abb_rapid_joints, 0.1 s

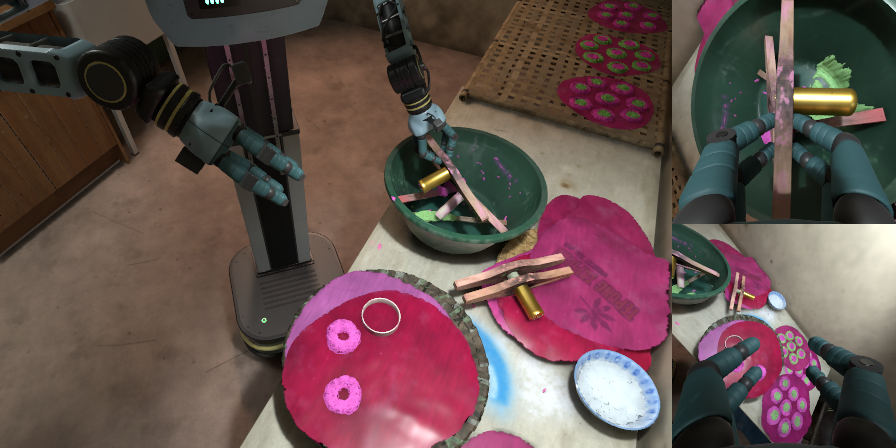R joints 88 55 -93 123 -107 33 -116, 485 -18 526, 42 70 -57, 83 -4 56, 49, tips 18 -33 131, 19 33 131, -19 33 131, -19 -33 131. L joints -66 21 11 130 -12 -50 115, 191 407 209, 35 38 -86, 9 -92 -37, 10, tips 18 13 130, 19 -13 130, -19 -14 130, -19 13 130. Torso joints 931. Camera 879 -62 917, -60 18 -78, 29 96 -1
T_ROB_R: MoveAbsJ [87.8,54.9,-92.7,122.7,-107.1,33.0,-116.4], vmax, fine, tool0;
T_ROB_R: g_MoveTo 49.2;
T_ROB_R: Set_thumb [18.5,-32.6,130.8];
T_ROB_R: Set_index [18.6,32.9,130.7];
T_ROB_R: Set_middle [-18.6,32.7,131.1];
T_ROB_R: Set_ring [-18.6,-33.0,131.0];
T_ROB_L: MoveAbsJ [-66.0,20.8,11.1,129.7,-12.3,-49.6,115.1], vmax, fine, tool0;
T_ROB_L: g_MoveTo 10.2;
T_ROB_L: Set_thumb [18.2,13.1,129.5];
T_ROB_L: Set_index [18.6,-13.3,130.4];
T_ROB_L: Set_middle [-18.6,-13.8,130.3];
T_ROB_L: Set_ring [-18.6,12.8,129.7];
Set_torso [931.3];

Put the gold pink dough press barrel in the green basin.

T_ROB_R: MoveAbsJ [87.8,55.0,-92.7,122.8,-107.1,32.9,-116.4], vmax, fine, tool0;
T_ROB_R: g_MoveTo 49.4;
T_ROB_R: Set_thumb [18.5,-33.5,130.5];
T_ROB_R: Set_index [18.6,33.1,130.7];
T_ROB_R: Set_middle [-18.6,33.1,131.1];
T_ROB_R: Set_ring [-18.6,-33.3,130.7];
T_ROB_L: MoveAbsJ [-62.4,18.7,8.7,124.8,-15.7,-47.8,115.7], vmax, fine, tool0;
T_ROB_L: g_MoveTo 0.0;
T_ROB_L: Set_thumb [18.5,-22.5,104.0];
T_ROB_L: Set_index [18.6,35.6,79.5];
T_ROB_L: Set_middle [-18.6,34.9,81.1];
T_ROB_L: Set_ring [-18.6,-34.9,82.8];
